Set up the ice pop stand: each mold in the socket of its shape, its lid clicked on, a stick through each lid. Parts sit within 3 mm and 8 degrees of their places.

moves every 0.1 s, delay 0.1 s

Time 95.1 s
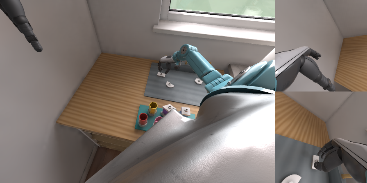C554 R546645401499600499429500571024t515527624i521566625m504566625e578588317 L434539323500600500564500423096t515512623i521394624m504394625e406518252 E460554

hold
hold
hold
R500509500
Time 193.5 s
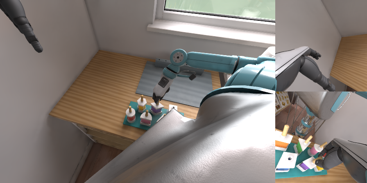C554 R527628330498600500428498430002t516535624i516560625m507545563e602564314 L434540323500600500564500423096t515512623i521394624m504394625e405518252 E460554

Rt500498500i500503500
Rt500497500i500502500m500499503
R500497500t500496500i499503500m500499504
R502484502500504500500t500496500m500498507
R504470504500509500500m499500508
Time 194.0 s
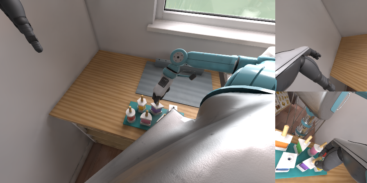C554 R527627330498600500428498431008t515531624i516564625m507543566e602564314 L434540323500600500564500423096t515512623i521394624m504394625e405518252 E460554

R512466511499515500500i500501500e514501480
R521470520499521500500i500501500m499501505e513516470
R529482526500526500500i500500501
R533494529500528500500i500499500
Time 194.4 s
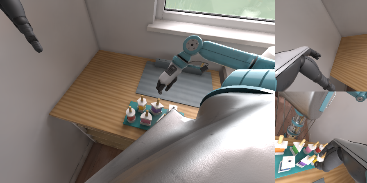C554 R534613337497600500413498451011t515529624i515566625m506543573e607563307 L434540323500600500564500423096t515512623i521394624m504394625e405518252 E460554

R534502530499529500500
R533505531499529499500
R532506531500529499500
R533506530500529499500
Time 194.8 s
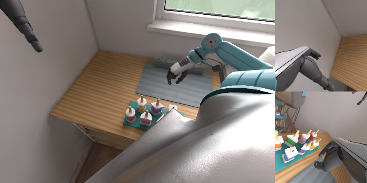C554 R548614349497600500400497492010t515529624i515565625m506543574e610568296 L434540323500600500564500423096t515512623i521394624m504394625e405518252 E460554

R533506530500530500500e502504487
R533506530501529500500
R533506530500529499500
R532506531500529499500
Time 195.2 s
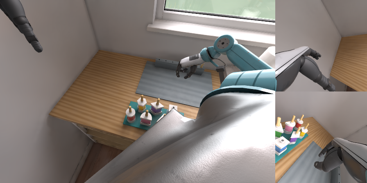C554 R562616362498600501406497534010t515529624i515565625m506543574e610571290 L434540323500600500564500423096t515512623i521394624m504394625e405518252 E460554

R532505531500529500500
R532505530501529500500
R532506530501529499500
R532506530500529499500
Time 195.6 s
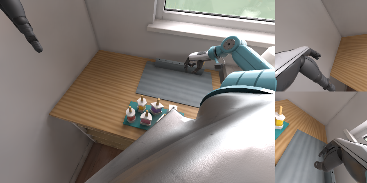C554 R576619375498600501429498570010t515529624i515565625m506543574e610572289 L434540323500600500564500423096t515512623i521394624m504394625e405518252 E460554

R532505531500529499500e499497510
R532505531500529499500e498496513
R532506531500529500500e496497515
R531506531500529500500
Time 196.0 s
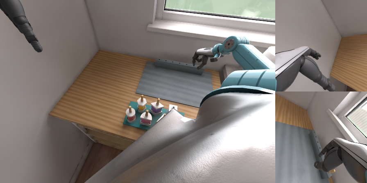C554 R591621387499600500465499594010t515529624i515565625m506543574e609571294 L434539323500600500564500423096t515512623i521394624m504394625e405518252 E460554

R531506531500529499500
R532505531500529499500
R532506531500529499500
R530508530500528499500
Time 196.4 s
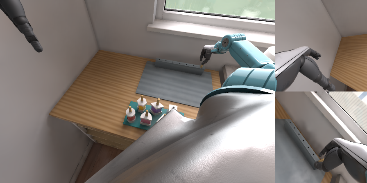C554 R605623400499600500507500600010t515529624i515565625m506543574e606570303 L434540323500600500564500423096t515512623i521394624m504394625e406518252 E460554

R525511525500523499500
R519513518501517498500
R511509510501510498500
hold
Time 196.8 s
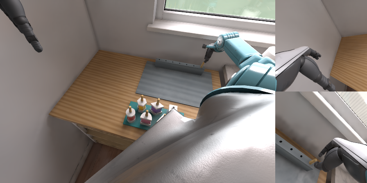C554 R614628409499600500537500593010t515529624i515565625m506543574e599568314 L434540323500600500564500423096t515512623i521394624m504394625e406518252 E460554

R500500501
hold
R500501501
R499508500
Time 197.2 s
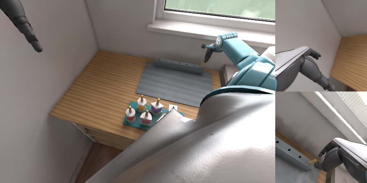C554 R615629410500600500538500592010t515529624i515565625m506543574e598568316 L434540323500600500564500423096t515512623i521394624m504394625e405518252 E460554

R499517500t500501500i500499500
R500520500t500504500i500496500
R500517501
R500511500i500496500
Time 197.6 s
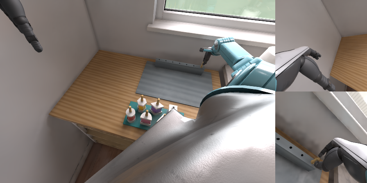C554 R615635410500600500538500592007t515531624i516563625m506543574e595571317 L434540323500600500564500423096t515512623i521394624m504394625e405518252 E460554

Rt500503500i500496500
Rt500503500i500496500
R500500500t500503500
Rt499500500i500499500
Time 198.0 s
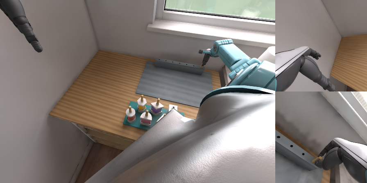C554 R615637410500600500538500592003t515533624i516559625m506543574e594572318 L434540323500600500564500423096t515512623i521394624m504394625e405518252 E460554

Rt500503499i501495498m500500499
Rt501507498i502492497m500500497
Rt501509497i501491497
Rt501510497m500500497
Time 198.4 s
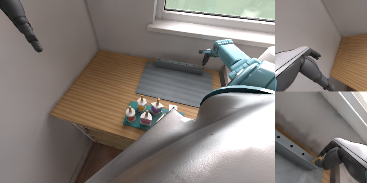C554 R615637410500600500538500592001t515534624i517557625m506544572e594572318 L434540323500600500564500423096t515512623i521394624m504394625e405518252 E460554

R500499500m500500497
R500487500m500500497
R500470500m500500497
R500456500
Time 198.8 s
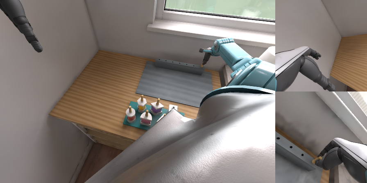C554 R615633410500600501538499592000t515535624i516557625m506544569e595571317 L434540323500600500564500423096t515512623i521394624m504394625e406518252 E460554

R499450499499499500500m500500497
R492459490499492501500
R483473479499482501500
R478485470499475500500m500500497
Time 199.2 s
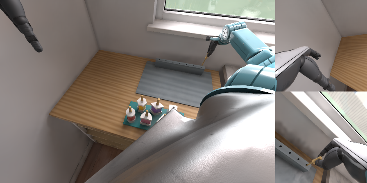C554 R612615407500600500530500595001t515535624i516557625m506544566e602564313 L434540323500600500564500423096t515512623i521394624m504394625e406518252 E460554

R475492466500472500500
R474496464500470501500
R473497463500470501500m500501498
R473498464499470501500
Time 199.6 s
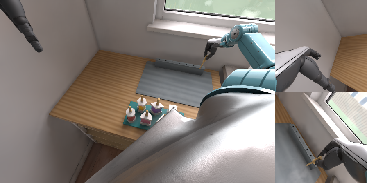C554 R603611395500600500495500600001t515535624i516557625m506544564e608569299 L434540323500600500564500423096t515512623i521394624m504394625e405518252 E460554

R472499464499470501500e506503478
R472499464499469501500
R473499464499469501500
R473499464500470501500
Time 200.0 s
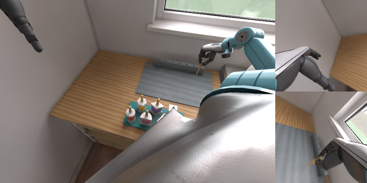C554 R590610378500600500448500585001t515535624i516557625m506545563e610571289 L434540323500600500564500423096t515512623i521394624m504394625e405518252 E460554

R472499464500470501500
R472498464499470501500
R472499464499470501500
R472499464499470501500
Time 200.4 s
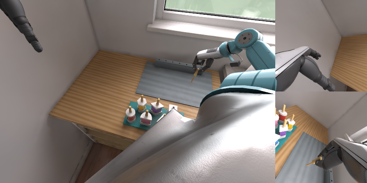C554 R578609363500600500417500555001t515535624i516557625m506545563e611572283 L434540323500600500564500423096t515512623i521394624m504394625e405518252 E460554

R472499464499469501500
R472499464499469501500
R472499464499470501500e502496500
R472499464499470501500e502496502
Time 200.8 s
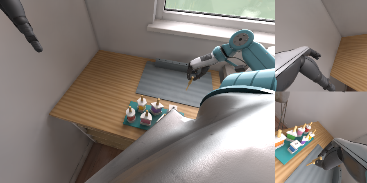C554 R567608349500600500402500519001t515535624i516557625m506545563e611572281 L434540323500600500564500423096t515512623i521394624m504394625e405518252 E460554

R472499464500470502500e501496505
R472500465500470502500
R473501466499471501500t502509497
R477504471499475501500
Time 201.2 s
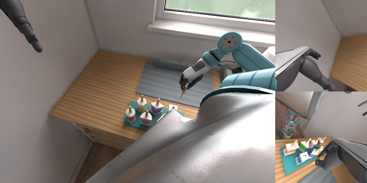C554 R554607332499600500405499470001t515535624i516557625m506545563e612570283 L434540323500600500564500423096t515512623i521394624m504394625e405518252 E460554

R483508477500481501500
R490507487500489501500
R496503495
hold
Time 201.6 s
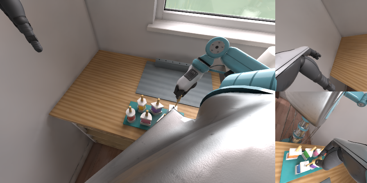C554 R548610324498600500414498448001t516535624i516557625m506545563e612570286 L434540323500600500564500423096t515512623i521394624m504394625e406518252 E460554

hold
R499501502499500502500
R498504503498500503500
R499512502
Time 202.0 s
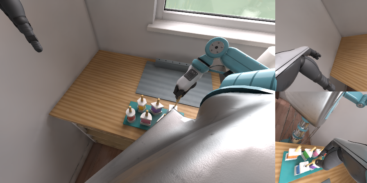C554 R547610324496600498414496448001t516535624i516557625m506545563e612570286 L434540323500600500564500423096t515512623i521394624m504394625e406518252 E460554

R500520500
R500528500
R500532500
R500529500
